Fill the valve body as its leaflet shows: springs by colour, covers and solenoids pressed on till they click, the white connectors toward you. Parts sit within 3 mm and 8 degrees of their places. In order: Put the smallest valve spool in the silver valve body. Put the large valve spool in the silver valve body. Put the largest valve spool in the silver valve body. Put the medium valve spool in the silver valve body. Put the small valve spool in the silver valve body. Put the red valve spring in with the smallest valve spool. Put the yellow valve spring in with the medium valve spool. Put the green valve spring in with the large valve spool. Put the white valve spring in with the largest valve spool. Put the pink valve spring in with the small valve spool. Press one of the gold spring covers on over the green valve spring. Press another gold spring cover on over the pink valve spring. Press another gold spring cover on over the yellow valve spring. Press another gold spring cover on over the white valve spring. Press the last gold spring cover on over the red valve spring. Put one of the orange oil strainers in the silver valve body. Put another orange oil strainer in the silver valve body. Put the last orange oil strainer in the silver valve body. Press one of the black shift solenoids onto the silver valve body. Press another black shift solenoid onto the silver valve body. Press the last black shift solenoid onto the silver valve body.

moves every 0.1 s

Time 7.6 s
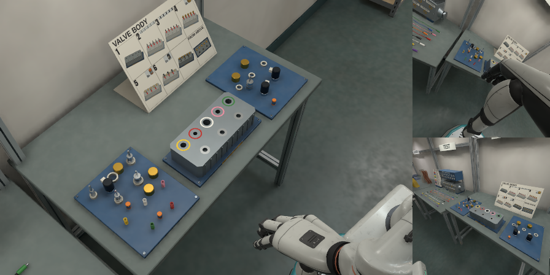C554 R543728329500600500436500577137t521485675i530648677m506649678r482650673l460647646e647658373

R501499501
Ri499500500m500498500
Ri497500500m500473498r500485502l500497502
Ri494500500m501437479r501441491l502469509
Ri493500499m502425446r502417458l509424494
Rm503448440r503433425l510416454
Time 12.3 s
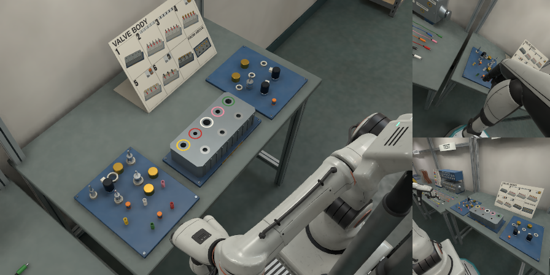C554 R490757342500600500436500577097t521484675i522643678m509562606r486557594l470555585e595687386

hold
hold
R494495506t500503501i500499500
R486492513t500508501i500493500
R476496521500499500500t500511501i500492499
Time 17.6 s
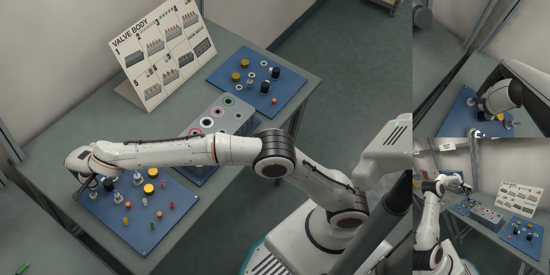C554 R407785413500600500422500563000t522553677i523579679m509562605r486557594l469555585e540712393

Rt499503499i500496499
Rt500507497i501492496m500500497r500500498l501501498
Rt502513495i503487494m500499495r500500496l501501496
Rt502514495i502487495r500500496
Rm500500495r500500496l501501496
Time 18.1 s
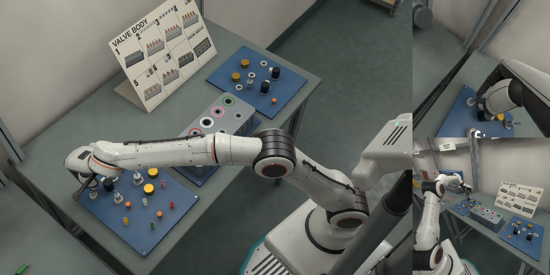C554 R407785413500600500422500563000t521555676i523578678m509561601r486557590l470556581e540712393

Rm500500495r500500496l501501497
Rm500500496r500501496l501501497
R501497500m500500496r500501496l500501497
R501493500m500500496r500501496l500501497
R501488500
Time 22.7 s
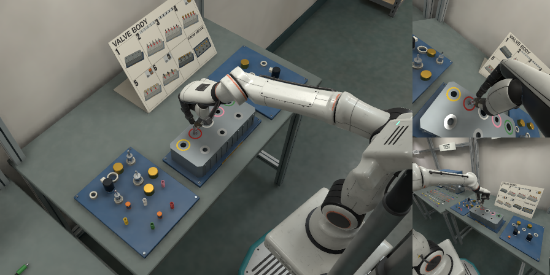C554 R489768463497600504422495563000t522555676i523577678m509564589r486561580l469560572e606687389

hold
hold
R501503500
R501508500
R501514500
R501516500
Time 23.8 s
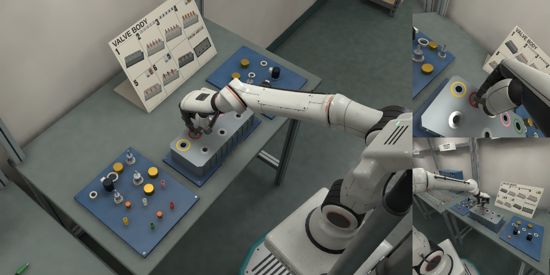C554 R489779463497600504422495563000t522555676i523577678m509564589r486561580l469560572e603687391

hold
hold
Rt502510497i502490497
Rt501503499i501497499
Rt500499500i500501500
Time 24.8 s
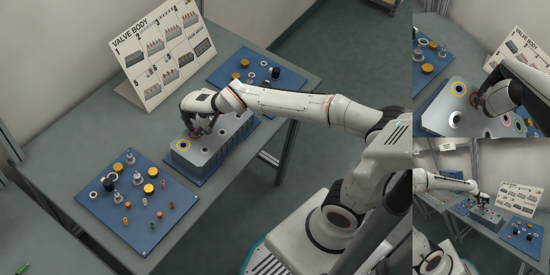C554 R489779463497600504422495563003t522549676i522583678m509564590r486560581l469559574e603687391

Rt500494500i499507500m500499507r500497508l500498505
Rm499498511r500499504l501497508
Rr500496506
Rm499501505r500497505l501498504
R500498500m500500503r500498504l501500502
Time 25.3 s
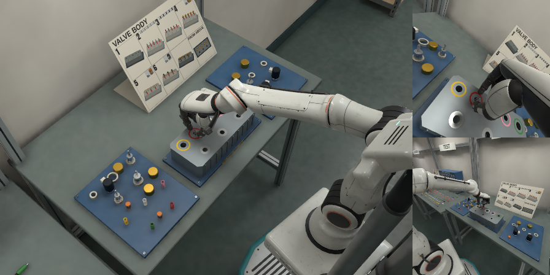C554 R489779463497600504422495563010t522545676i522589678m509563602r486556591l469555583e603687391

R498490498m500500503r500500503l501500502
R494483495r500501502
R483483486
R471490477500499499500m500500501
R461496470499499499500
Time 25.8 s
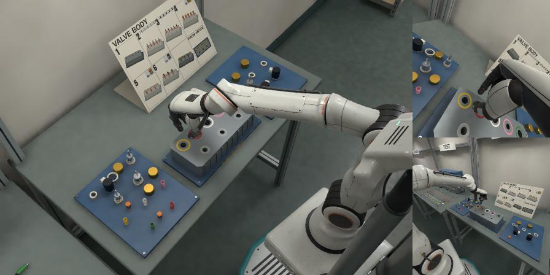C554 R481773457497600504422495562010t522545676i522589678m509562605r486557593l470556584e602687392

R459499468499500499500
R459500468498500499500
R459500468
R459502468
R460502469498500500500
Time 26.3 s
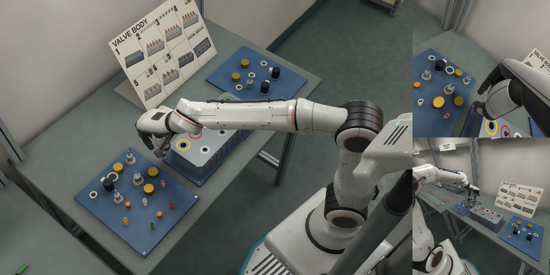C554 R456773437500600502422499563010t522545676i522589678m509562605r486557593l470556584e586688396

R463503471
R467506474
R476510480
R486511488
R494507495
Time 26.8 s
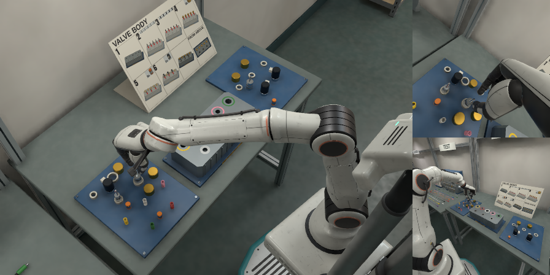C554 R442778426501600501422500563010t522545676i522589678m509562605r486557593l470556584e572692396

hold
hold
hold
hold
hold
R502504501
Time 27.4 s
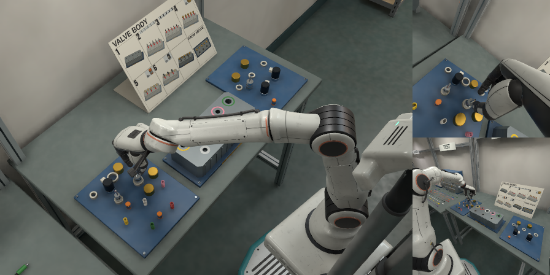C554 R442778426500600501422499563010t522545676i522589678m509562605r486557593l470556584e572692396

R502509501
R501512500
R501512500
R501509500
R502505500
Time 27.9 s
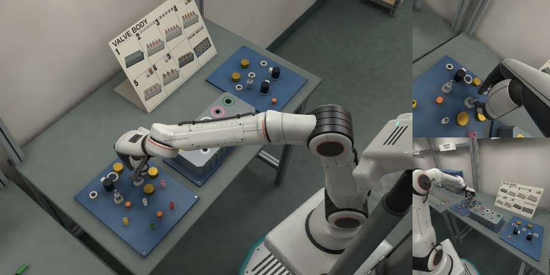C554 R442784427500600501422500562010t522545676i522589678m509562605r486557593l470556584e570693396

R502502500
hold
hold
Rt500502500i500497500
Rt500504500i501495500
Rt500504500i501494500
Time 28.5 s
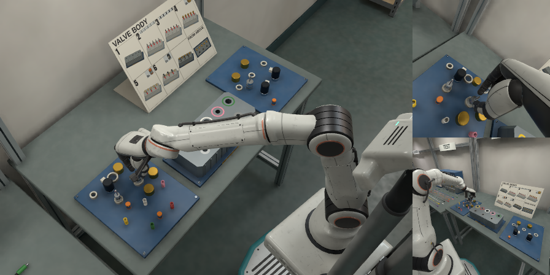C554 R442785427500600501422499563006t522547676i522586678m509562605r486557593l470556584e570693396

R500499499t500504500i501494500
Rt499504500i500495500
R501499500i500494500
Rt500504500i501494500
Rt500504500i501494500
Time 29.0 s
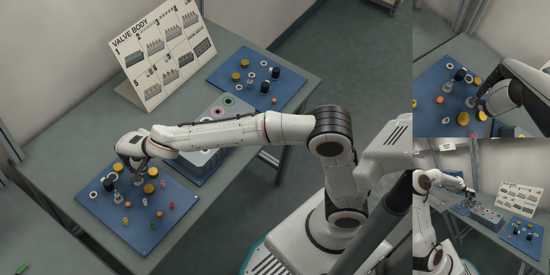C554 R442785426500600501422499562000t521552677i523578679m509562605r486557593l470556584e570693396

Rt501502500i501496499
Rt501507498i501491497m500500497r500501498l500500498
Rt501512496i502487495m500499495r500500496l501500496
Rt501514495i502486494r500500496
R501498500t501515495i502485495m500500495r500500496l501501496
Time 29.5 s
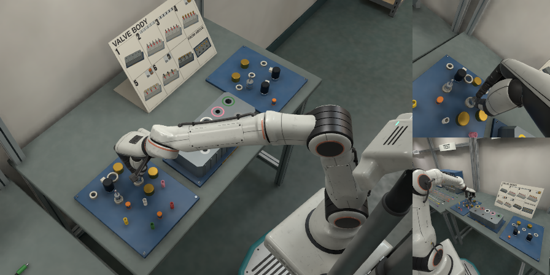C554 R442785426500600501422499563000t521553676i523576678m509561601r486557590l470556581e570693396

R501493500m500500495r500500496l501501496
R501488500t502514496m500500496r500501496
R502484500m500500496r500501496l500501497
R502482500499500500500m500500496r499501496l500501497
R501482500m500500496r499501496l500501497
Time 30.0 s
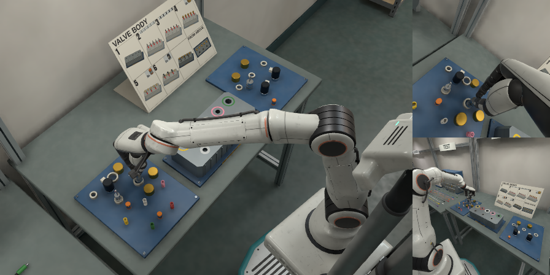C554 R442779426499600500422499563000t521553677i523576679m509562594r486558583l470558576e572692396

R501485500m500501496l500501497
R501491500
Rm500502498r500502498l500501499
hold
R501498500
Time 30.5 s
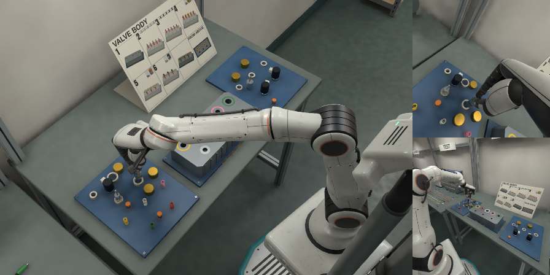C554 R442776426500600500422500562000t521553677i523576679m509564589r486559580l469559573e572692396

R502496500r499502499
R504485502
R507473506
R516466515
R527469524501500500500
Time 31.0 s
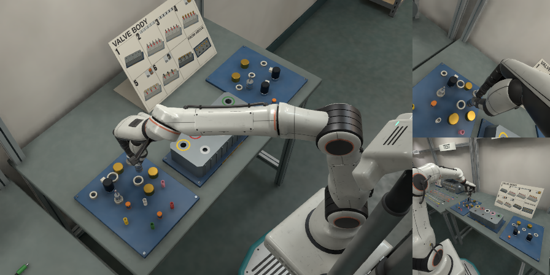C554 R445766429500600500422500563000t521553677i523576679m509564589r485561579l469559572e576691396

R535477532
R539486535500500501500
R540493536
R540496537501500500500
R540497537
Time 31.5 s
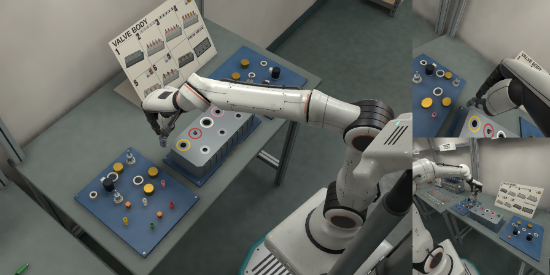C554 R465760449498600501422498562000t521553677i523576679m509564589r485561579l469559572e592687395

R540497537501500500500
R541497538
R541497538501501500500
R540497537501501500500
R541497537501500500500
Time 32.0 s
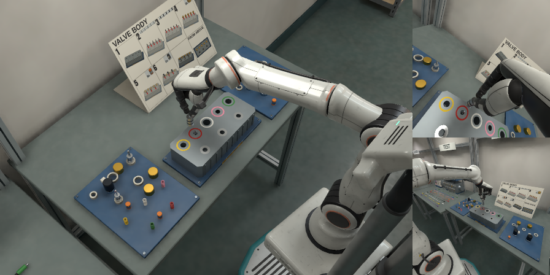C554 R486758469496600502422496562000t521553677i523576679m509564589r485561579l469559572e602687392

R541498537501500500500
R540498537
R540499538
R539501537501500500500
R538505535
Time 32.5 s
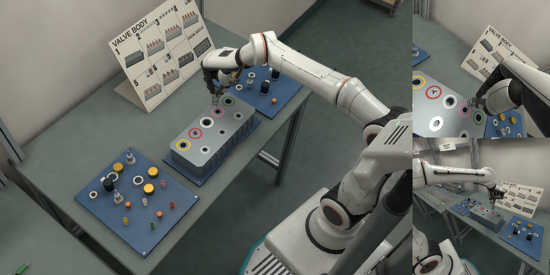C554 R508758490495600503422495562000t521553677i523576679m509564589r485561579l469559572e603687391

R533511529
R522516520
R511518509
R504511503
hold
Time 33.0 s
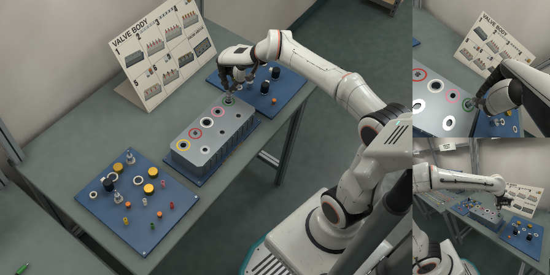C554 R518766500495600503422495562000t521553677i523576679m509564589r485561579l469559572e601687393

R500499499501501500500
hold
Rt503515496
hold
R501500499
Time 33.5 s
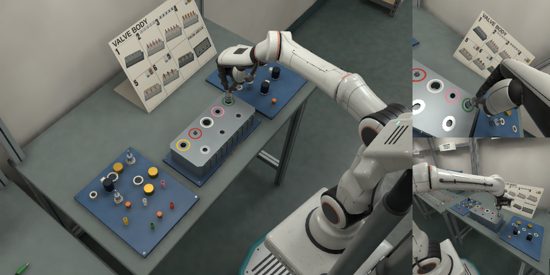C554 R518766500496600504422494562000t521554677i523576679m509564589r485561579l469559572e601687393

R501501499501500501500
R501502499
R501502499
R501503500
R501504500
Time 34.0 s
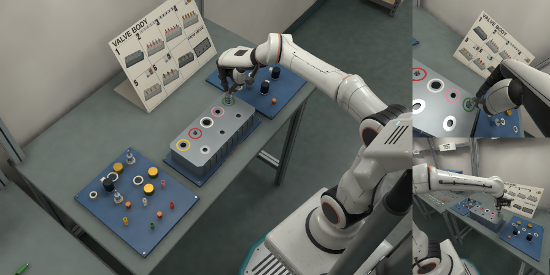C554 R518767500495600504422493562000t521554677i523576679m509564589r485561579l469559572e601687392

hold
hold
hold
R500503500
R500508500
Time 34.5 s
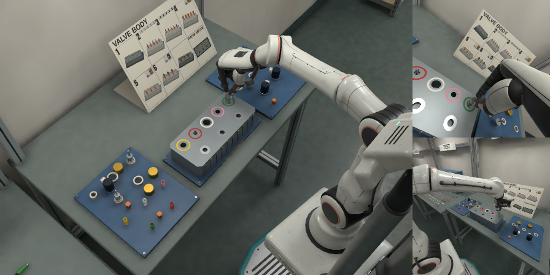C554 R518769500495600504422493562000t521554677i523576679m509564589r485561579l469559572e601687393

R501513499
R501515499
R501516500
R500514500
R501511500
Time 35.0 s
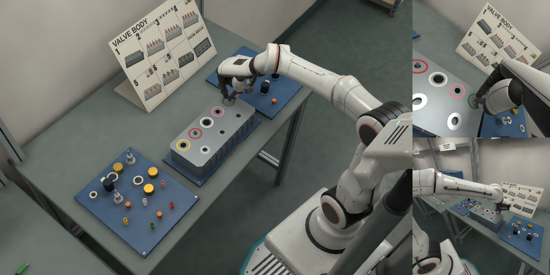C554 R518778500495600504422493562000t521554677i523576679m509564589r485561579l469559572e600687395

R501506500
hold
hold
R500499499
hold
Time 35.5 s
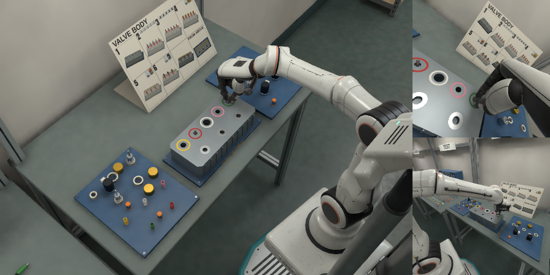C554 R518779500495600504422493562000t521554677i523576679m509564589r485561579l469559572e600687395

Rt503511496i502489496
Rt501504499i501496499
Rt500499500i500501500
Rt500499500i500501500
Rt500498500i500502500
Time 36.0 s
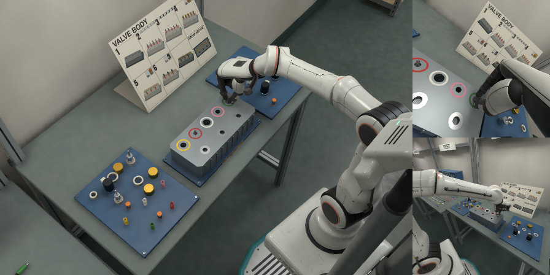C554 R518779500495600504422493562000t521551677i523578679m509564589r485561579l469559572e600687395

Rt500498500i499502500
R501500500t500495500i499507500m500499502r500499502l500499502
Rt500491499i498511499m500501505l500500504
Rt500493499m500498509r500497508l500499505
Rt500498500m500499505r500498506l502496506
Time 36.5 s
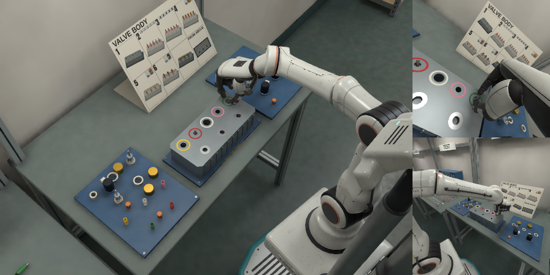C554 R518779500495600504422493562012t521543676i522588678m509563597r486558585l468558577e600687395

Ri500502500m500497507l502496505
Rm500499507r500500503l501498504
R501498500m500499505r500500503
R501491501m500501503r500500503l501500503
R503483504r500500503l501500502
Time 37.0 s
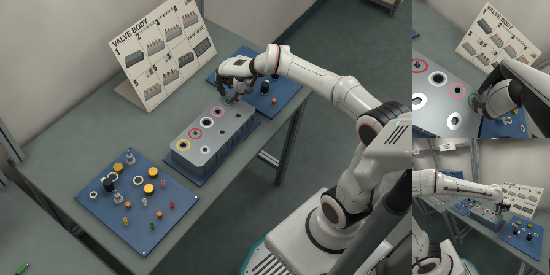C554 R518778500495600504422493562010t521544677i522589678m509561604r486558590l470555583e600687395

R511484514r500500503
R519489525499500499500l500501501
R524495534498499498500
R526499538498500498500
R526502538498500498500r500499501
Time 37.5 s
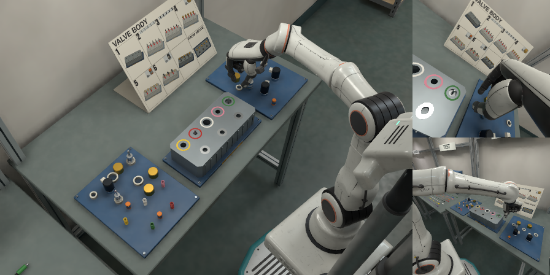C554 R529773516497600502422497562010t521544677i522589678m509562605r486558593l470556585e597688403

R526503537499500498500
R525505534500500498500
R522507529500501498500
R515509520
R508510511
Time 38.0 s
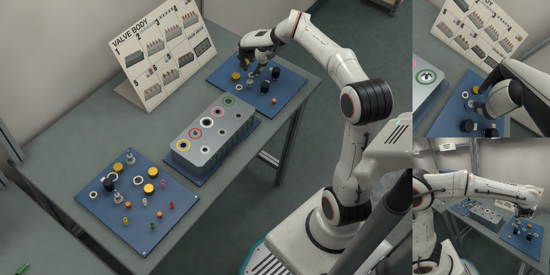C554 R540777532500600500422500562010t521544677i522589678m509562605r486557594l470556585e595691417

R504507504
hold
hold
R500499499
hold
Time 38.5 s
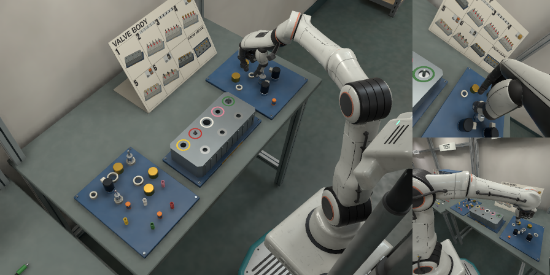C554 R540778532500600501422499563010t521544677i522589678m509562605r486557594l470556585e595691418

hold
R500499499
hold
R500499499
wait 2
R503492500500498500500
R507486502500495500500
R515488507500491500500
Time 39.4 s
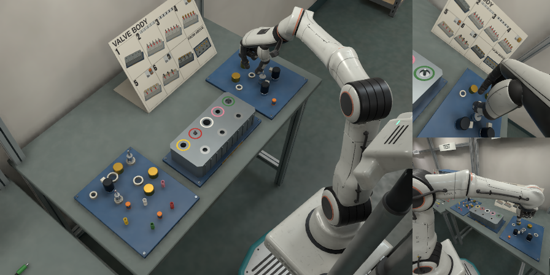C554 R541775533500600501420499560010t521544677i522589678m509562605r486557594l470556585e595691418

R521494510500487500500
R523500511499486500500
R522503511499487500500
R516509508499492500500
R510512504499496500500
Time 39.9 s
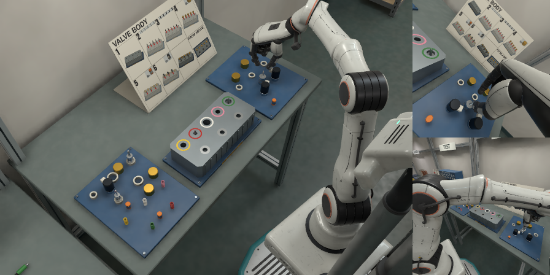C554 R552777539500600500408500540010t521544677i522589678m509562605r486557594l470556585e597695428

R504509501
hold
hold
hold
R501504498
R501509497501501500500
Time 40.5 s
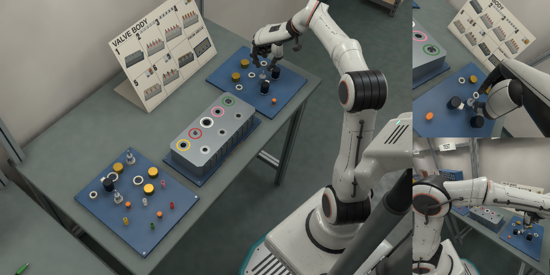C554 R553779539500600500408500540010t521544677i522589678m509562605r486557594l470556585e597695430

R501512498
R501511498
R501509499
R500506499
R500503499
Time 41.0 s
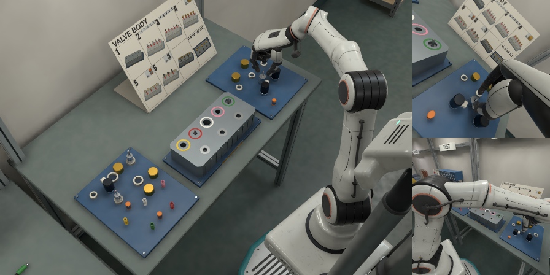C554 R553785539500600501409500540010t521544677i522589678m509562605r486557594l470556585e597696430

hold
hold
Rt500504500i500497500
Rt500506500i500495500
R501499500t500506500i500495500
Rt500505500i500495500
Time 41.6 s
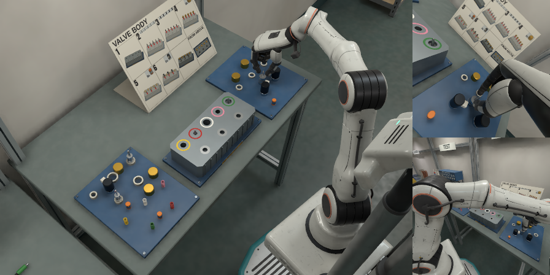C554 R553785539500600501409500540003t521549677i522585678m509562605r486557594l470556585e597696430

Rt500505500i501495500
Rt500505500i501495500
Rt500505500i501494500
Rt500501500i500495500
Rt501505498i501495498r500500499l501500499
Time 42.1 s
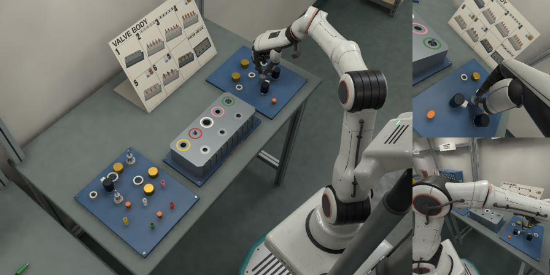C554 R553785539500600501409500540000t521554678i523579679m509562605r486557594l470556585e597696430

Rt501511496i501491496m500500496r500500496l501500496
Rt501516495i502488495r500500496
Rt501514495m500500495r500500496l501501496
Ri502487495m500500495r500500496l501501496
Rr500501496
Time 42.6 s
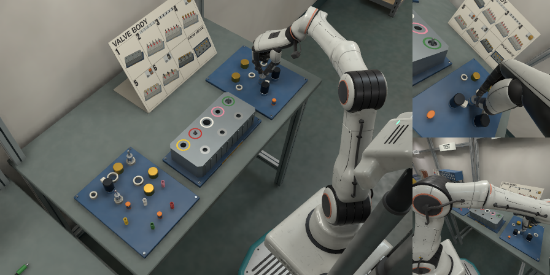C554 R553785539500600501409500540000t521556676i523578678m509562599r486557588l470557579e597696430

R500498499m500500496r500501496l500501497
R500491499m500500496r500501496l500501497
R500484499
R500479499m500500496r500501496l500501497
R500479499
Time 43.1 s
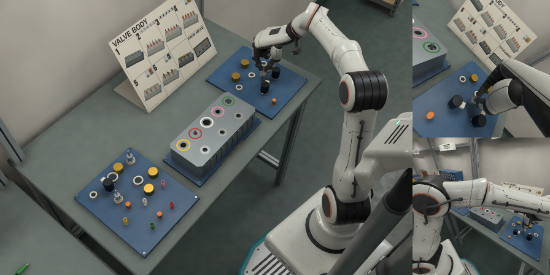C554 R553780539500600501409500540000t521556676i523578678m509562593r486558582l470558575e597695429

R500486499m500501497r499502498l500501498
hold
R500498499m500501498r499502499
hold
hold
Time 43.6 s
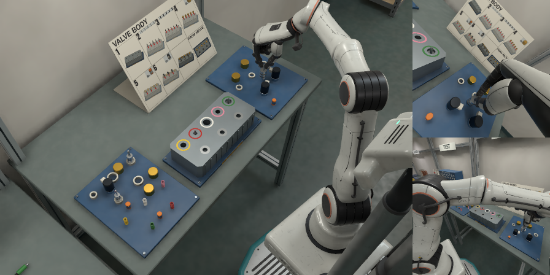C554 R553777539500600501409500540000t521556676i523578678m510564589r486560580l469559573e597695429

hold
R497489494
R492478488500501500500
R483474478500502500500
R475478470500503500500
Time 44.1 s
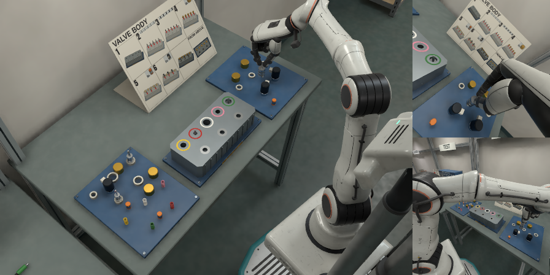C554 R549770534500600501409500542000t521556676i523578678m510564589r486560580l469559573e597692423

R471481466500504500500
R469483464500504501500
R469486463500504501500
R468487461500504501500
R469488462500504501500
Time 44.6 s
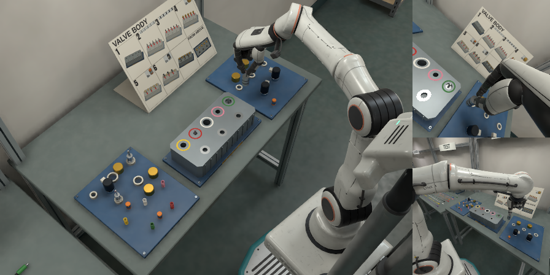C554 R532762514499600501413499549000t521556676i523578678m510564589r486560580l469559573e597688404

R469488463500504501500
R468487462500505501500
R469487463500505501500
R469488463500504501500
R469490463500504501500
